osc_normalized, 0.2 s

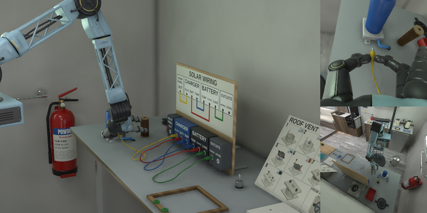R 718 100 65, 40 66 -63, 92 -32 24, 6, tips 0 -18 159, 30 119 162, 0 12 160, -30 124 158. Camera -490 -1793 780, 59 77 -25, 79 -61 0

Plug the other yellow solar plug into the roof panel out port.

[0.084, -0.099, 0.068, 0.146, -0.161, -0.228, 1.00, 0.000, 0.000, 0.000, 0.000, 0.000, 0.000, 0.000, 0.000, 0.000, 0.000, 0.000, 0.000]
